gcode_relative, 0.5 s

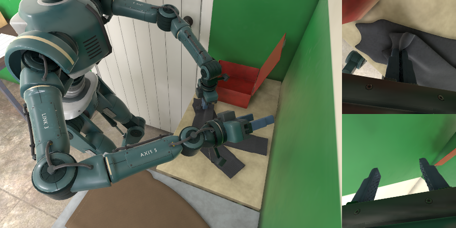R 647 -281 280, 89 46 -7, -38 63 -67, 70. L 525 -4 34, -3 8 -100, 33 -94 -9, 3. Base. Camera 457 -685 752, -8 65 -75, 100 8 -4

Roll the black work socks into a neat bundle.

T1 G91 G1 X-0.4 Y0.1 Z0.3 A55.0 B25.1 C8.7 S70.0
T2 G91 G1 X-4.2 Y11.8 Z-16.0 A-0.1 B0.2 C-0.1 S42.8
